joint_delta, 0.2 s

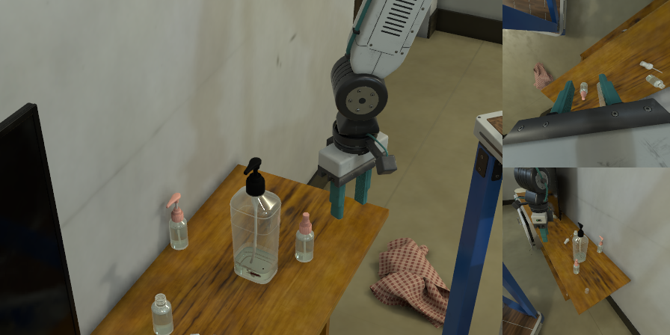R joints -74 44 119 0 18 50, 373 448 681, 0 0 -100, -40 92 0, 46. Camera -591 924 1555, 76 -24 -60, -31 -95 -1

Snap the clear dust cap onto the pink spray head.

R536520497501483378500
